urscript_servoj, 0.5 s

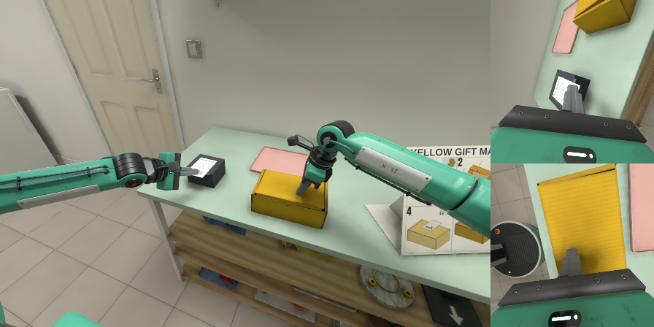R joints 87 16 -82 81 -88 83 154, 638 36 103, 0 26 -96, 100 0 0, 0. L joints 96 87 -106 122 57 -26 -37, 590 390 120, 80 -32 -51, -57 -14 -81, 0. Torso joints 493. Base. Head 21 34. Camera 137 33 532, 77 29 -57, 35 -94 0
servoj([1.5137, 0.2870, -1.4265, 1.4219, -1.5277, 1.4458, 2.6928]) # right
rq_move(255) # right
servoj([1.6824, 1.5222, -1.8480, 2.1316, 0.9885, -0.4471, -0.6490]) # left
rq_move(255) # left
set_torso([0.493])
set_base([0.000, 0.000, 0.0000])
set_head([0.3585, 0.5999])

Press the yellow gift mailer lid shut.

servoj([1.5119, 0.2857, -1.4277, 1.4190, -1.5278, 1.4459, 2.6902]) # right
servoj([1.6304, 1.6344, -1.8748, 2.1651, 0.6286, -0.3393, -0.5698]) # left
set_base([0.000, 0.000, 0.0001])
